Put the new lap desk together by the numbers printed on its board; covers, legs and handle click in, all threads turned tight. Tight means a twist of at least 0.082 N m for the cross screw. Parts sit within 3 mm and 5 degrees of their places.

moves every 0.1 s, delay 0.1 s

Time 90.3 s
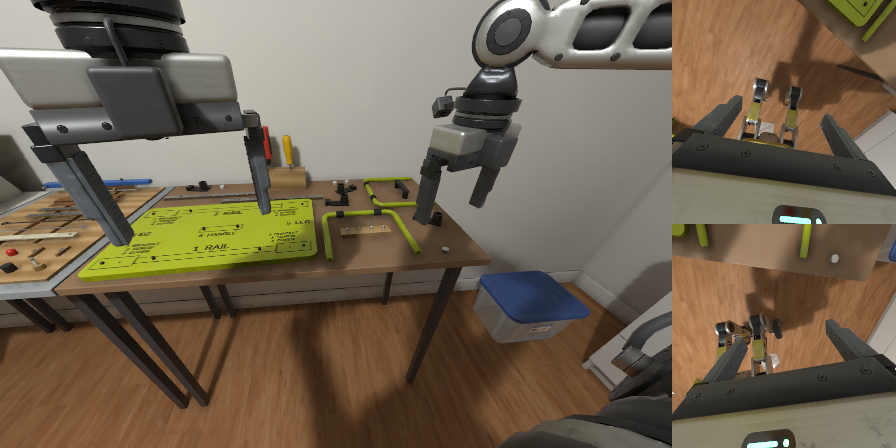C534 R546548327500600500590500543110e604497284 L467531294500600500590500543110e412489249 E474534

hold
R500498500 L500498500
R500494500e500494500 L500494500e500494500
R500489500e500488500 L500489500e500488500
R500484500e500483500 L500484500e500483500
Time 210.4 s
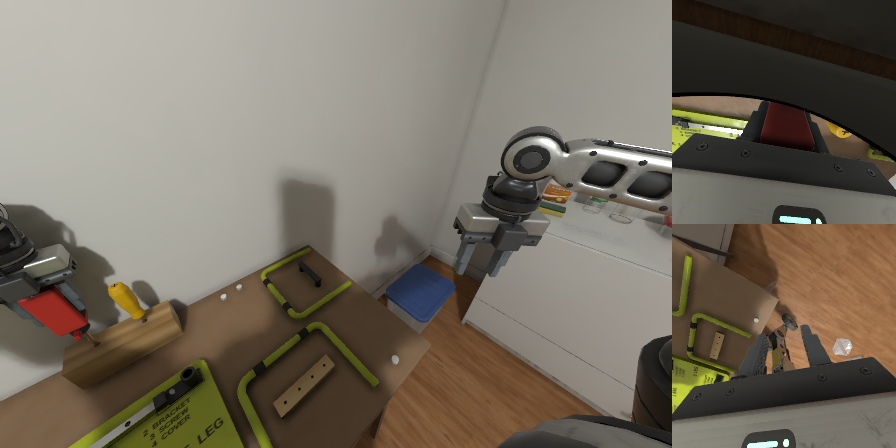C534 R565578324500600500599500490046e620529277 L370594314500600500574500567042e386540244 E474534

L500467500
L500470500
L500476500
L500486500
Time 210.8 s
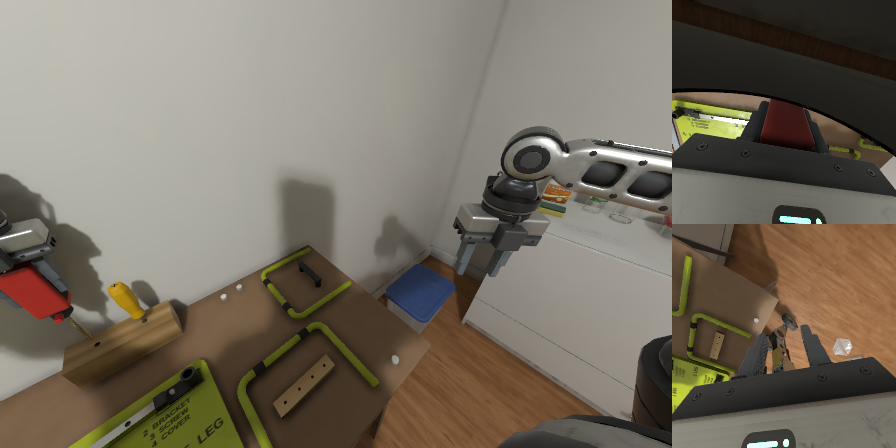C534 R565578324500600500599500490046e620529277 L370582314500600500574500567042e386535244 E475534

hold
hold
hold
B496500504
B484500515
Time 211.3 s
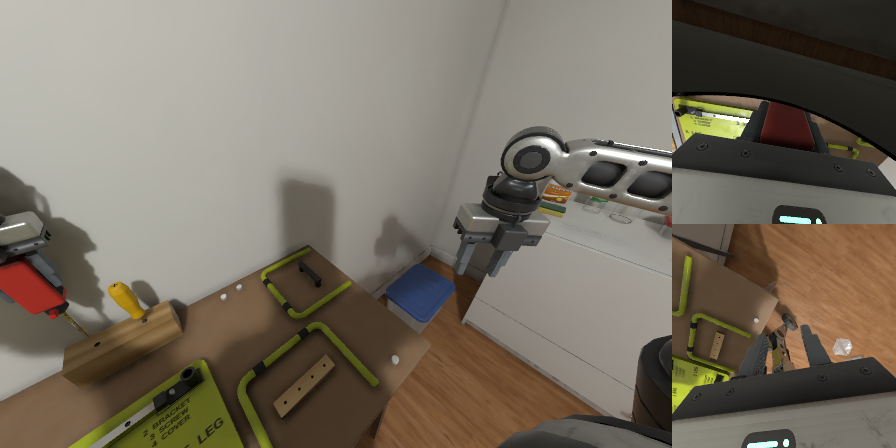C534 R565578324500600500599500490046e620529277 L370580314500600500574500567042e386534244 E475534

B469499529
L500497496 B462499535
R500499498 B466499531
B480500518
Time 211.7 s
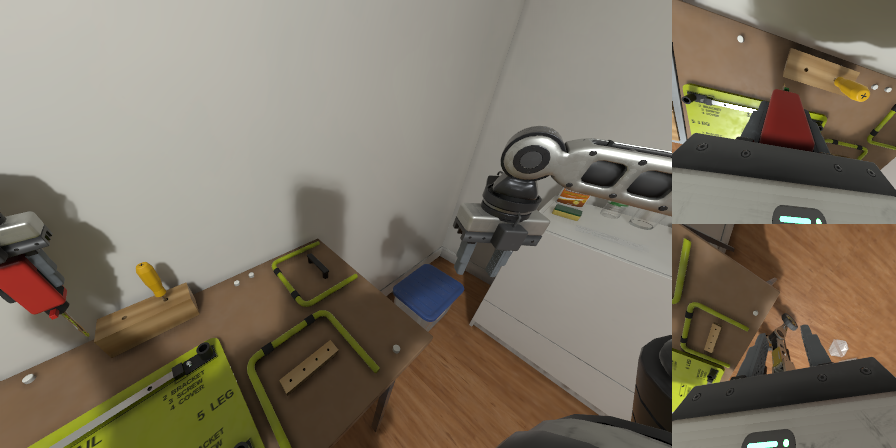C534 R565578324500600500599500490046e619529277 L369580314500600500574500567042e386534245 E475534

R500502502 L501501504
R501501502
hold
hold
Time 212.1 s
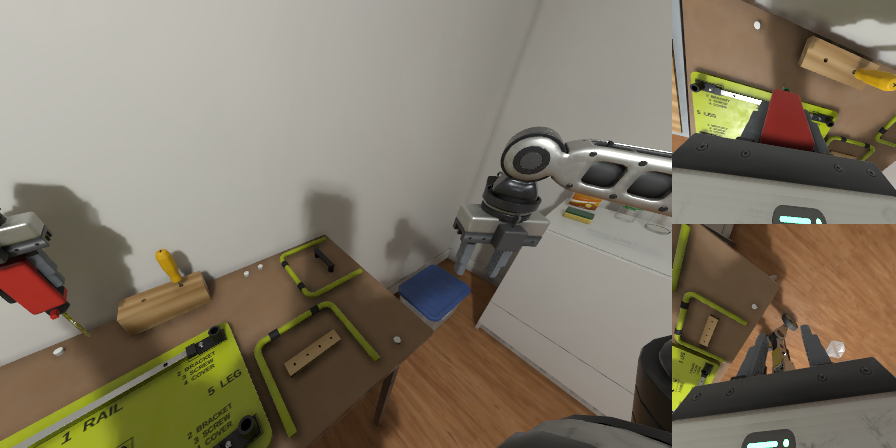C534 R565578324500600500599500490046e620529277 L370580314500600500574500567042e386534244 E474534

hold
hold
L499499498
L495501488
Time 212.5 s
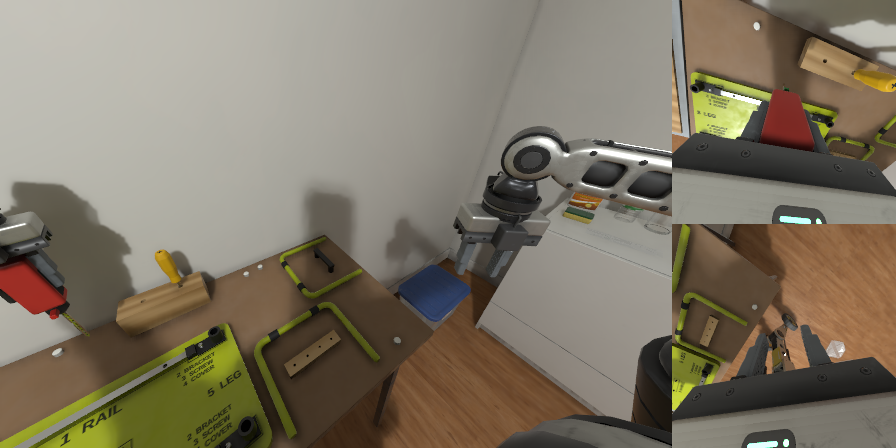C534 R565578324500600500599500490046e620529277 L370580314500600500574500567042e386534244 E474534

L489503476
L482506462
L477508452
L475509446
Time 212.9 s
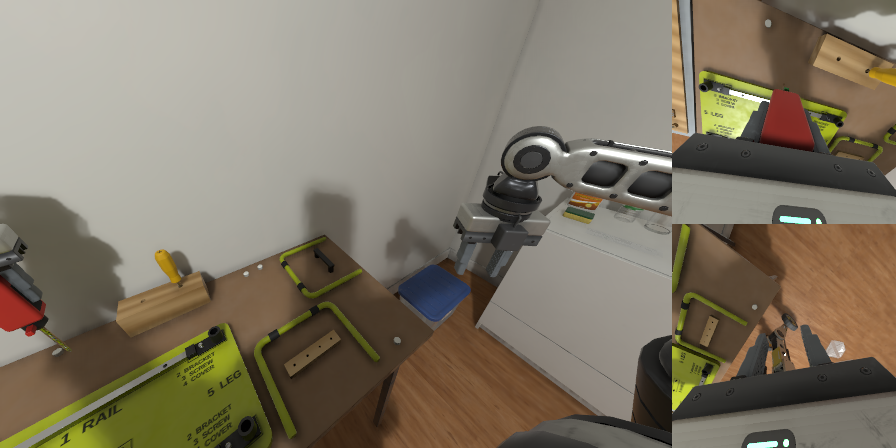C534 R565578324500600500599500490046e620529277 L364583302499600500574500567042e378536229 E475534

L474509444
L474510443
L474510443
L475511447
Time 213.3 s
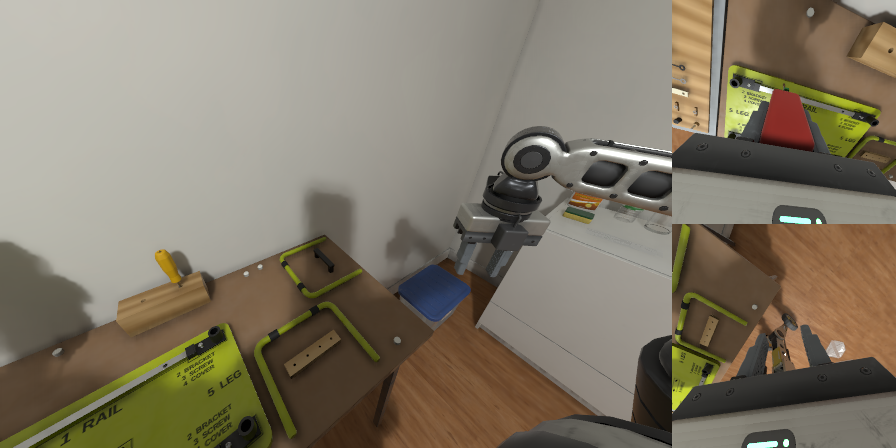C534 R565578324500600500599500490046e620529277 L354587280499600500574500567042e375537211 E474534

L478512453
L486516469
L493517486
L498511496
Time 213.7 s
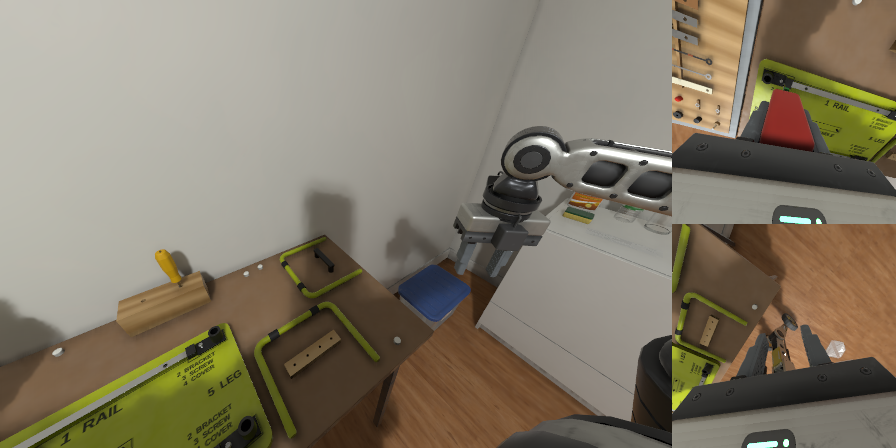C534 R565578324500600500599500490046e620529277 L345593261500600500574500567042e375538195 E475534

hold
hold
hold
hold
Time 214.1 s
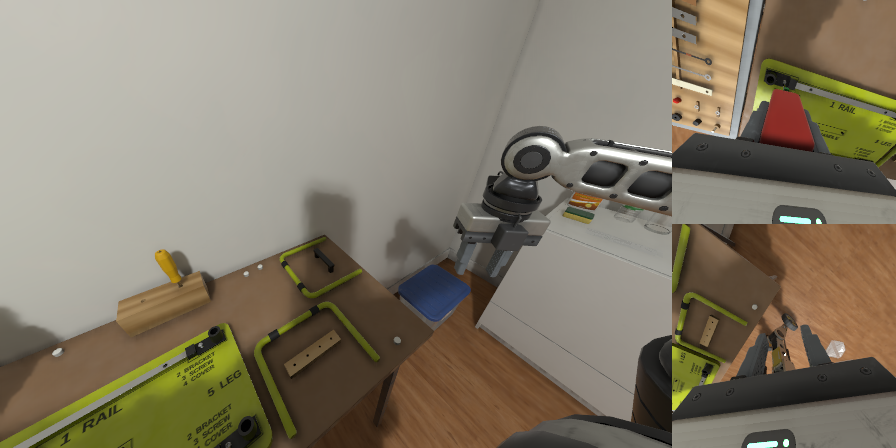C534 R565578324500600500599500490046e620529277 L344596260500600500574500567042e375539194 E474534

hold
L500498501
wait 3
L500501501
L500505502
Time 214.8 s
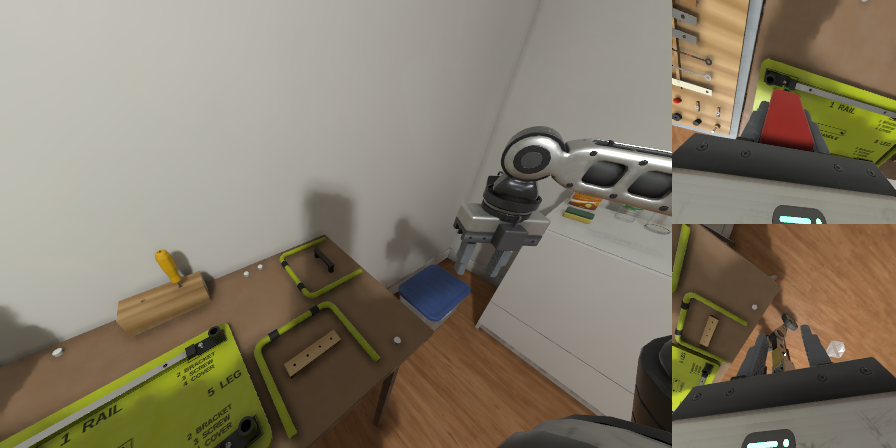C534 R565578324500600500599500490046e620529277 L344596260500600500574500567042e375539195 E475534

L500509501
L500512500
L500513500
L500514500
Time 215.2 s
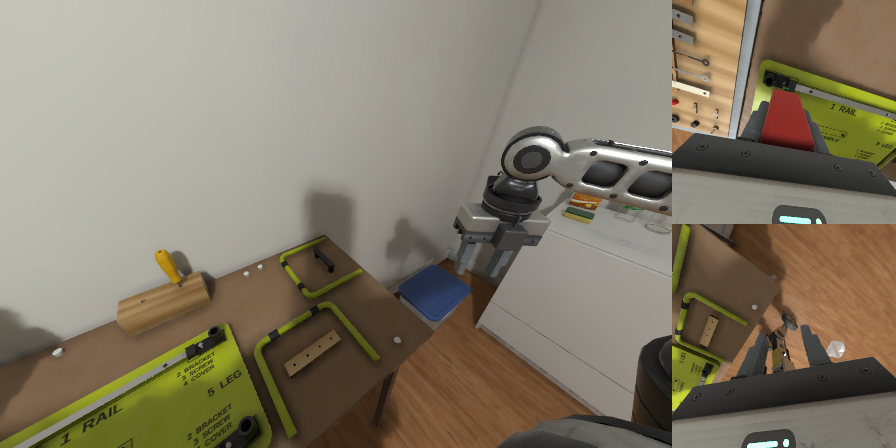C534 R565578324500600500599500490046e619529277 L344598260500600500574500567042e375540196 E475534

L500512500
L499511500
L499510500
L500509500
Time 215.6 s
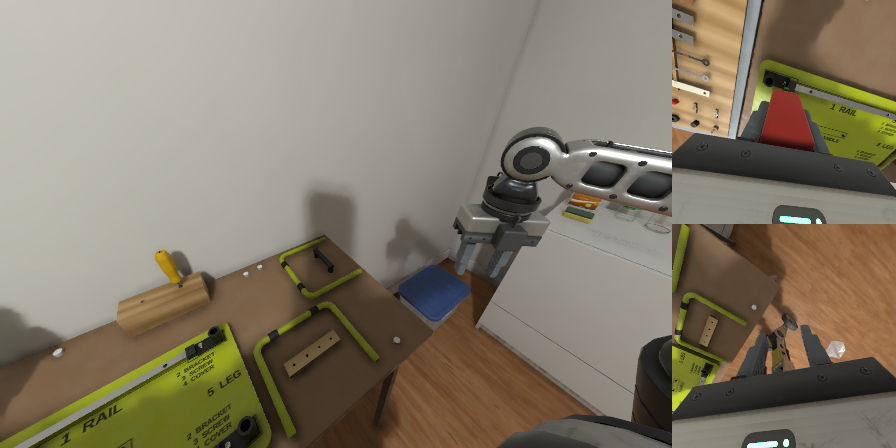C534 R565578324500600500599500490046e619529277 L343598261499600500574501567042e375540196 E475534

L500508500
hold
hold
hold
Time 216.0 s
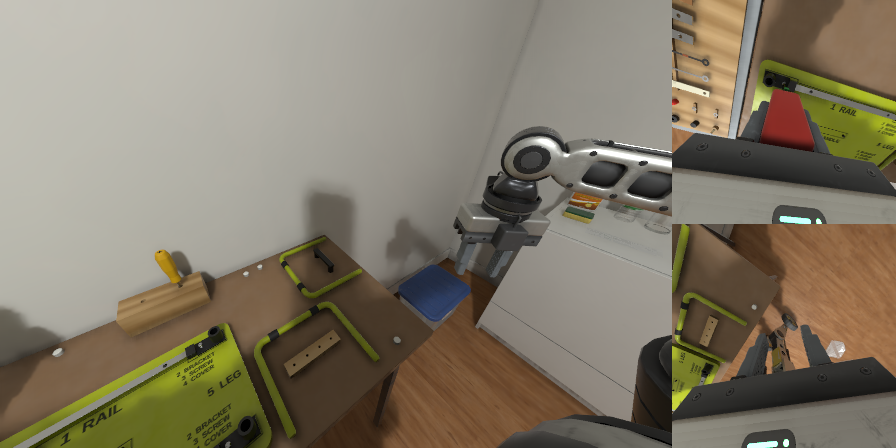C534 R565578324500600500599500490046e619529277 L344599261499600499574501567042e375540196 E475534

L500508500
hold
L499508500
hold
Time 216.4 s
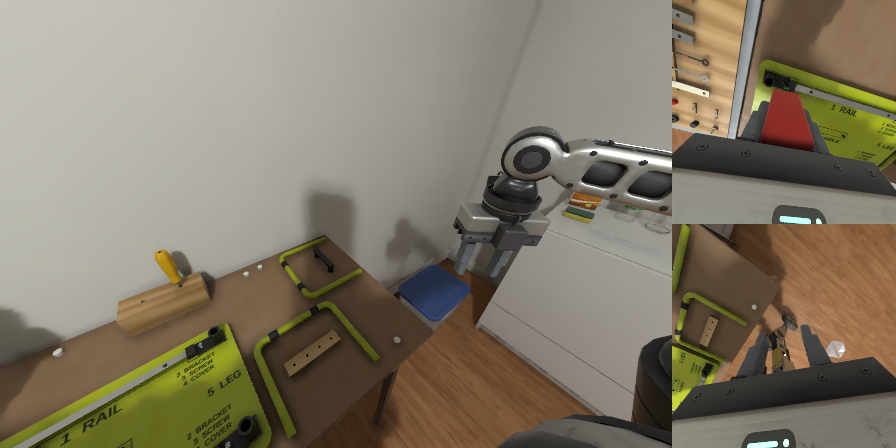C534 R565578324500600500599500490046e619529277 L344599261499600499574501567042e375540196 E474534

L500508500
L500508500
hold
L500508500
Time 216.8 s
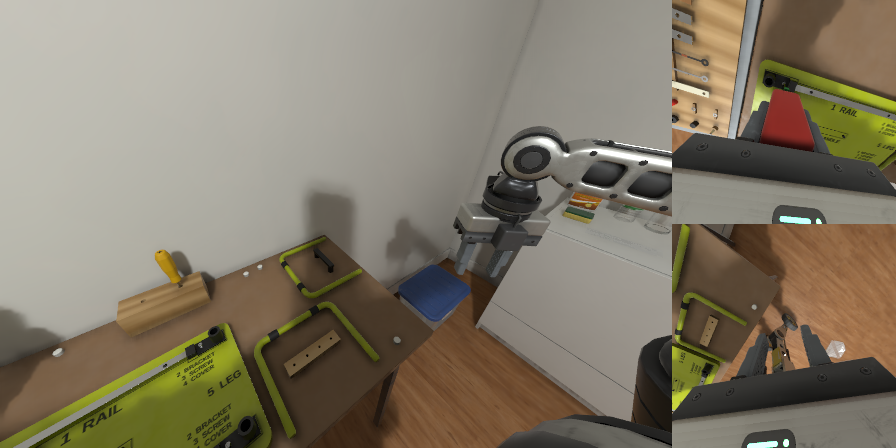C534 R565578324500600500599500490046e619529277 L344599261499600499574501567042e375540196 E475534

L500508500
hold
L499508500
L499508500
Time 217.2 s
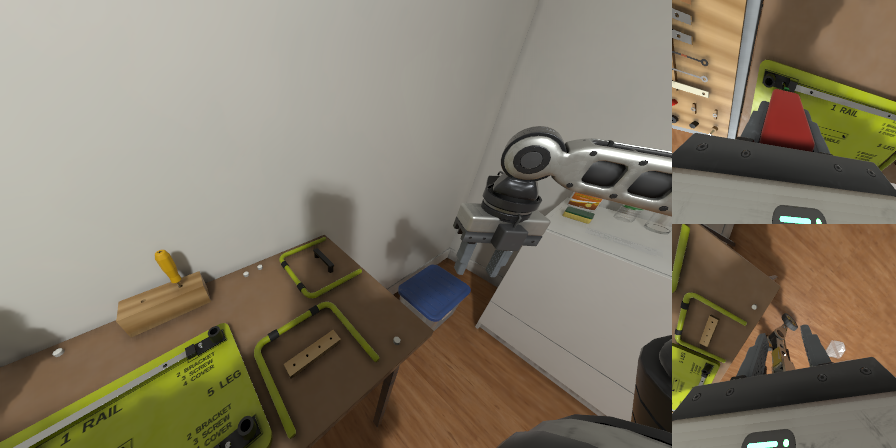C534 R565578324500600500599500490046e619529277 L344600261499600499574501567042e375540196 E475534

L500508500
L500508500
L500508500
hold
